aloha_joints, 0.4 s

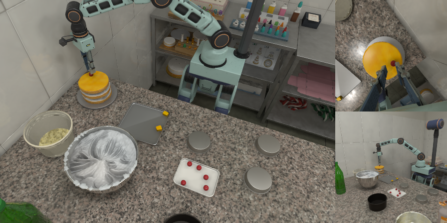R joints 56 48 -1 57 1 75 -32, 378 -533 1032, 0 0 -100, -42 -91 0, 28. Torso joints 382. Base. Camera 1096 137 1784, -61 -22 -76, -37 93 3
[0.979, 0.840, -0.025, 0.998, 0.018, 1.305, -0.562, 0.21, 0.382, 0.000, 0.000, 0.000]

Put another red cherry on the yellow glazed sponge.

[0.878, 0.692, -0.017, 1.231, 0.013, 1.223, -0.478, 0.21, 0.382, 0.000, 0.000, 0.000]
